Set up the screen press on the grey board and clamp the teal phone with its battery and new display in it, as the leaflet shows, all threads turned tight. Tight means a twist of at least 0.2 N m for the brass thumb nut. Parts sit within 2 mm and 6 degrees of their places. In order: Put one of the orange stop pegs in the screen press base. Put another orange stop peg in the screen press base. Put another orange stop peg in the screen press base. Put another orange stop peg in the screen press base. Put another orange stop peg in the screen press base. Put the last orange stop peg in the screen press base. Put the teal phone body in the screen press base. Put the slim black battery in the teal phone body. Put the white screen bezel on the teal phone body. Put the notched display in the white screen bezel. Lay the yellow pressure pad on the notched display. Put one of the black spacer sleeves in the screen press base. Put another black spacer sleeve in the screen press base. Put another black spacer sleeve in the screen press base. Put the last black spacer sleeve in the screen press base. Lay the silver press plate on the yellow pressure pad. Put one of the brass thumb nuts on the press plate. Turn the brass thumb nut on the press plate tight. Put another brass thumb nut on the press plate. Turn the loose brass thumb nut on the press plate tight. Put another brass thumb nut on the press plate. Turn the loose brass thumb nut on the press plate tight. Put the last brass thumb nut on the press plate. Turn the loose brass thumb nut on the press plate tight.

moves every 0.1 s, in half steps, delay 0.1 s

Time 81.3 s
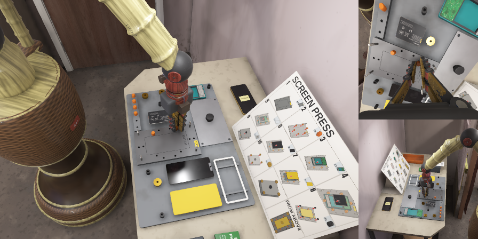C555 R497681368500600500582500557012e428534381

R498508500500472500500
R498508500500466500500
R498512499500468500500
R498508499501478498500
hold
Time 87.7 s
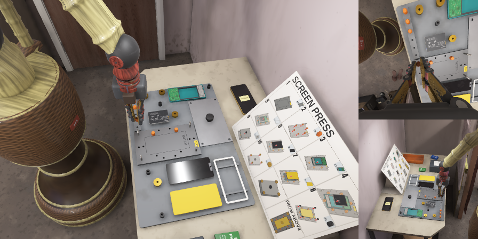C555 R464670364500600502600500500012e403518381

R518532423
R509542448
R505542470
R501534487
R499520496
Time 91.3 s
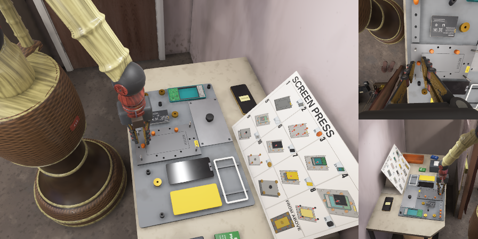C555 R466675356500600500597500524023e407521377

R475482595500512500500
R472496602500512502500
R472498602502512501500
R473502596502512500500
R475510587502514500500
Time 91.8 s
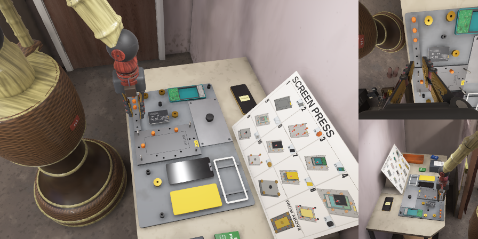C555 R460673382500600499599500513024e401517389

R480518567502514500500
R483524548504512501500
R490524527504512499500
R497518511502512500500
hold
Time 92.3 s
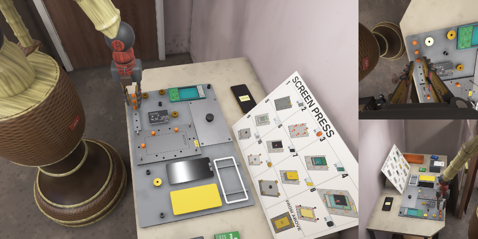C555 R457679394500600500600500501024e404519394

R498500499
hold
hold
hold
R498512499
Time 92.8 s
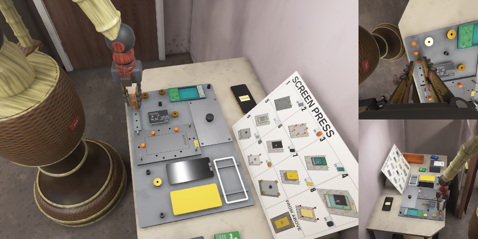C555 R457679394500600500600500501024e404519394

R496526499
R496526499
R500516498
hold
R498500499
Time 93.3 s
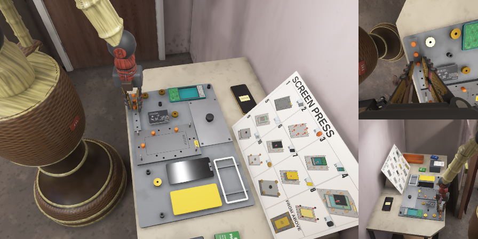C555 R456685394500600500600500501024e408523394

hold
R498498499500502500482
hold
hold
hold
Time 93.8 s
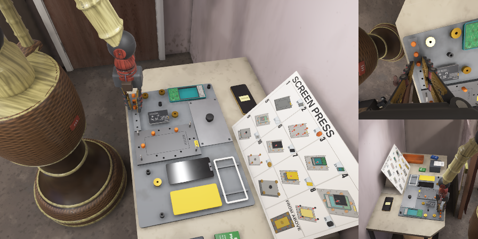C555 R456685394500600500600500500021e408523394

hold
hold
hold
hold
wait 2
R498474500
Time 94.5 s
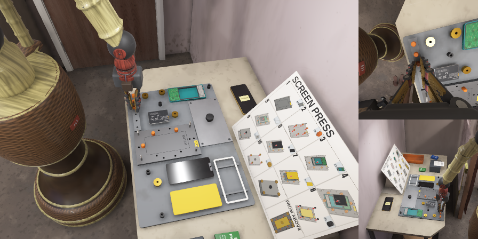C555 R456685394500600500600500500012e408523394

R503452495
R529446478
R557456457
R582474442
R591488435
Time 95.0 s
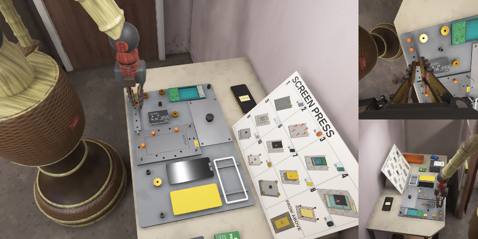C555 R465675388500600500600500500012e407520391

R593496435
R591496435
R589496436
R589498436
R587502438
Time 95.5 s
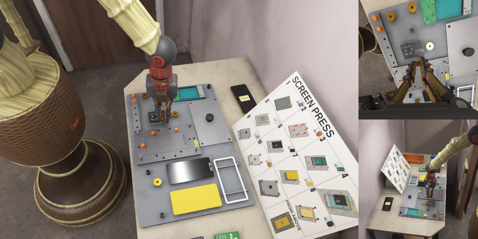C555 R490674371499600501600501500012e422529382

R581506444
R565516455
R545522466
R524522481
R508516492
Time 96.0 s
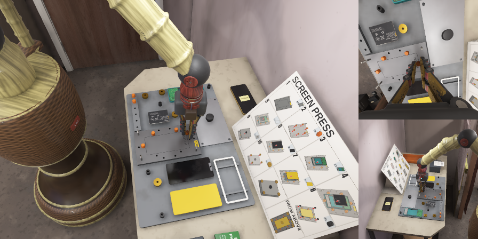C555 R508679359499600500600501500012e432539377

R500508498
hold
hold
hold
hold
R498502499
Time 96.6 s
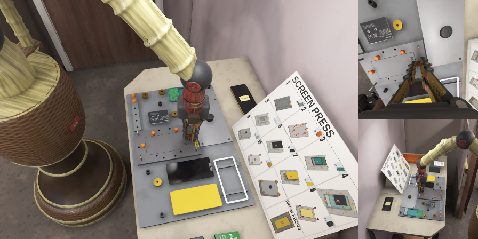C555 R508681359500600500600500500012e433540376

R498506499500496500500
R498508499500484500500
R498506499500472498500
R498506499500466498500
R498508499500468500500
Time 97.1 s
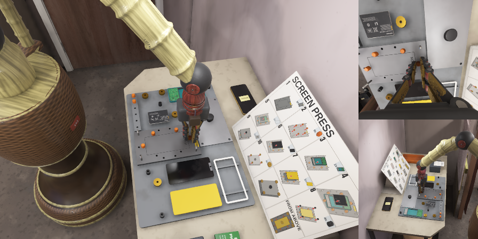C555 R508683359501600500599499517012e434541376

R498506499500480500500
R498502499500492500500
hold
hold
R498500499502500500510
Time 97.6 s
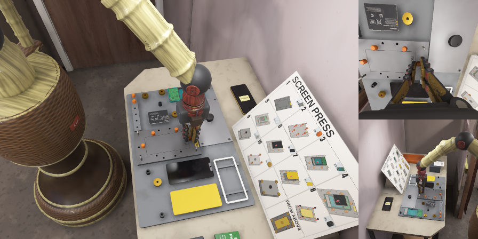C555 R508684359500600500596500526012e435542376

R498500499502500500509
hold
hold
hold
hold
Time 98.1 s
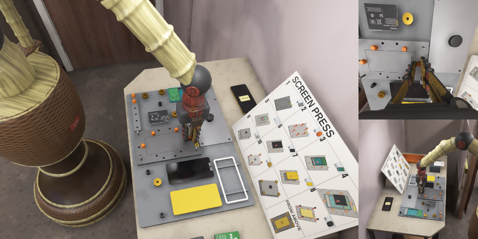C555 R508685359500600501596500526019e435542376

hold
hold
hold
hold
R498476499
R494454501500502500503
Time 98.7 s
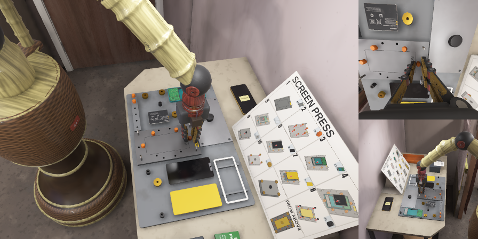C555 R508684359500600501596500526021e434541376

R477434516500510500500
R451436535500520500500
R431452553500526500500
R419476564500526500500
R414492567500526502500
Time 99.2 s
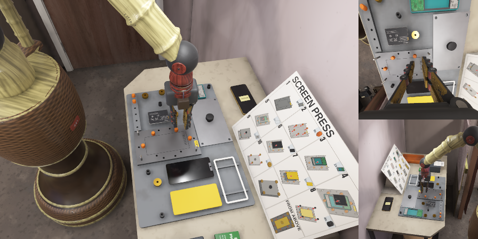C555 R495671369501600500600499510024e421528383

R414496567500528502500
R412498568500528502500
R412498568502526501500
R412496566502526501500
R414498565502528501500
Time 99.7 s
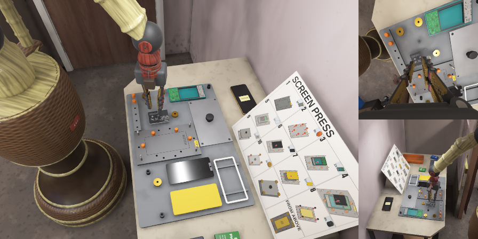C555 R473671387501600500599499485024e407520391

R417506563500528502500
R426514558500526502500
R443524543502526501500
R460530529502526500500
R479528514502526500500
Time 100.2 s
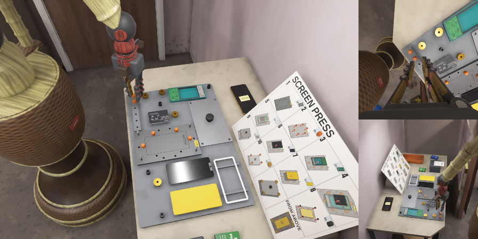C555 R456676401501600499592499461024e401518398

R491520504502526501500
R498508500
R498500499500506500500
hold
hold
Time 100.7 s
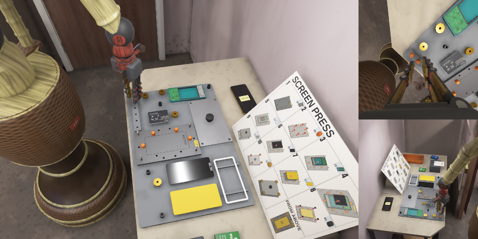C555 R455679401500600500587500450024e403519398

hold
hold
R498512499
R496524499
R496526499
R500516498
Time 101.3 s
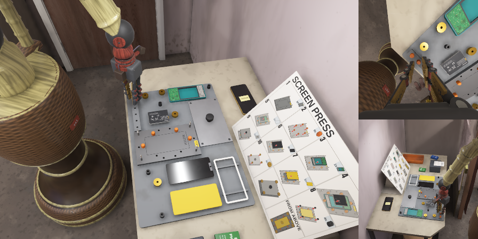C555 R455683401500600500587500450024e406522398

R498506499
hold
hold
R498498499502500500483
hold
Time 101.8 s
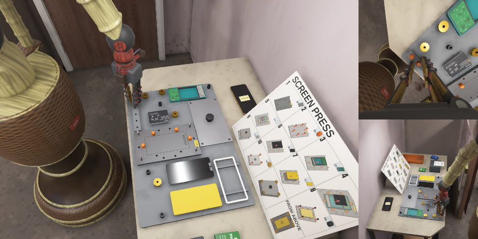C555 R455685401500600500587500450024e407523398

R500498498500500500500
hold
hold
hold
hold
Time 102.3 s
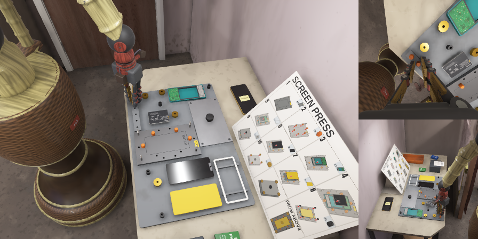C555 R455685401500600500587500450013e407523398

R498496499
hold
hold
hold
hold
R498474499
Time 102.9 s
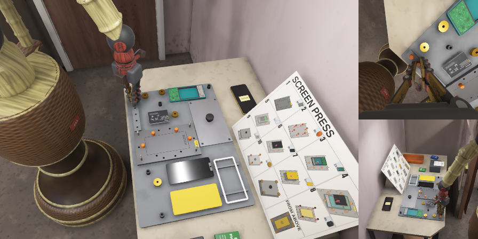C555 R455685401500600500587500450012e407523398

R500454494
R513452462
R526468425
R539482403
R542494396
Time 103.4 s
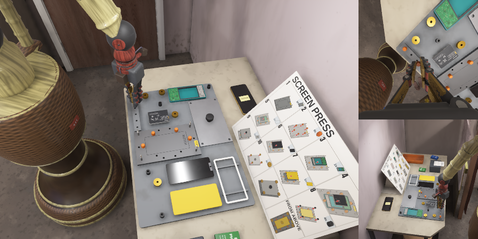C555 R460676389500600501587500450012e404519391

R541498395
R539498395
R541496395
R541498395
R540500399
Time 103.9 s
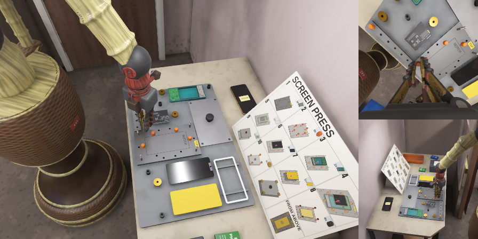C555 R472676361500600501587501450012e411524378

R536504406
R528512423
R522516441
R511518464
R504514484
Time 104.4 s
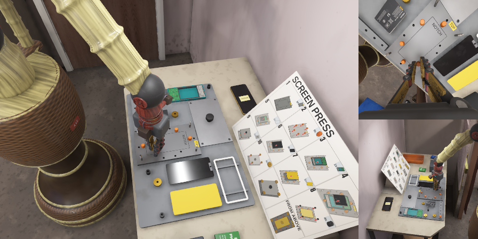C555 R479680343500600501587501450012e417530369

R501508496
R500500500
hold
hold
hold
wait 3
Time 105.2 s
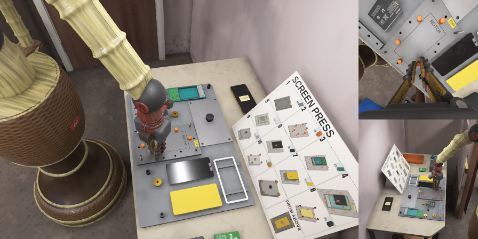C555 R480681342500600500587500450012e418531368

R499498502
hold
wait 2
R498500499
R498504499500498500500
R498508500500486500500
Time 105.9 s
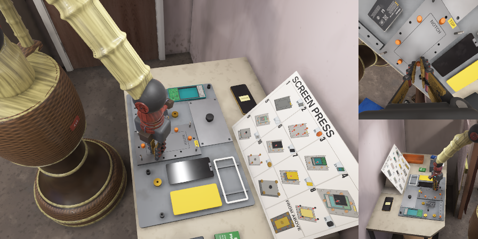C555 R480682343500600500587500451012e418531368

R498508500500472500500
R498508500500464498500
R498512500500466498500
R498512500500480500500
hold
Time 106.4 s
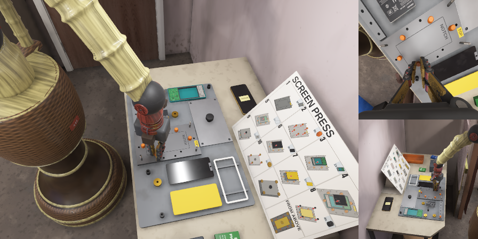C555 R480684343500600500596500474012e420533368

R498500500500498500500
R498498500
hold
R498498500500500500510
R498498500500500500509
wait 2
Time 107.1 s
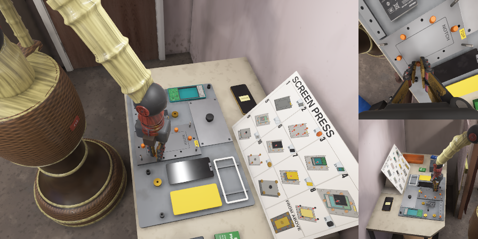C555 R480684343500600500597500475012e420533368

hold
hold
hold
hold
R498476500
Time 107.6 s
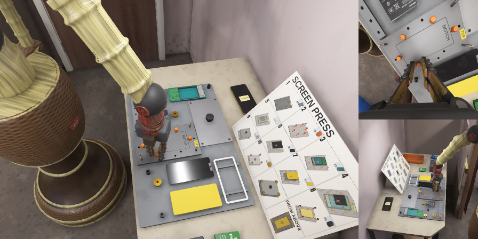C555 R480685343500600500597500475021e420533368

R495454505500500498503
R486440533
R473446563
R465464588
R461482599
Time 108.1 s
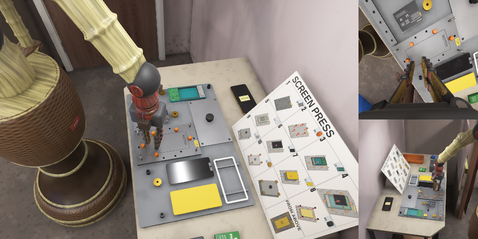C555 R475673354501600499597498475024e410523376

R458494604
R460498601
R458498602502500501500
R458498602
R458498602
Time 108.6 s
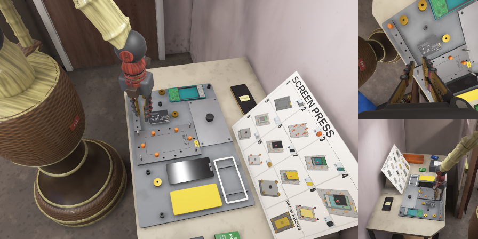C555 R465673381501600499597499474024e403519389

R457498600
R460502595
R463508588
R470518570
R477524549
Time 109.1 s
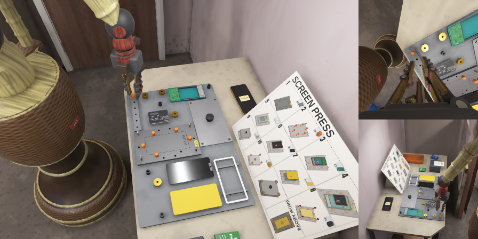C555 R455675405501600499597499475024e399517400

R489524528
R495518512
R496508501
hold
hold
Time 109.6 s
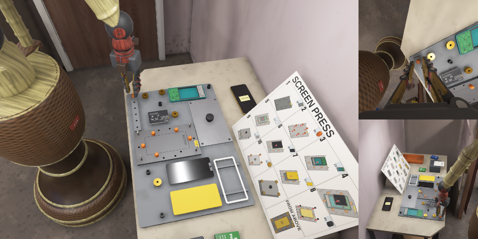C555 R454679409500600500597500474024e402519401

R498498500
hold
hold
hold
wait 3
R497496497
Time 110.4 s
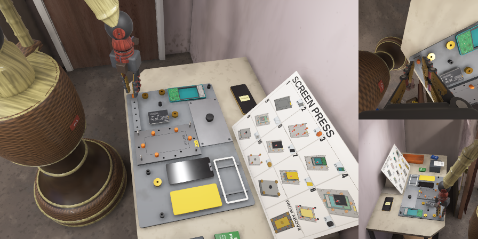C555 R454679409500600500597500474024e402519402

hold
hold
hold
R498512499
R498524499
R498526499
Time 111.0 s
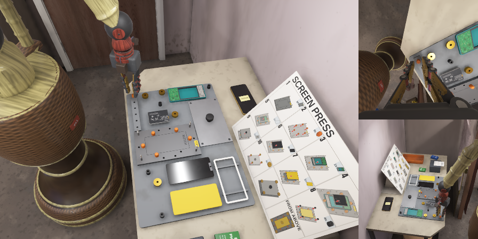C555 R453681409500600500597500474024e404521402

R500516498
R498506499
hold
hold
R498498499500500500483
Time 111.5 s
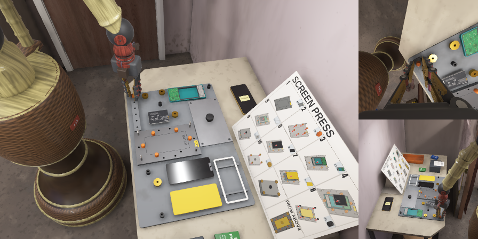C555 R454685409500600500597500474024e406522402

hold
hold
hold
R498496499
hold
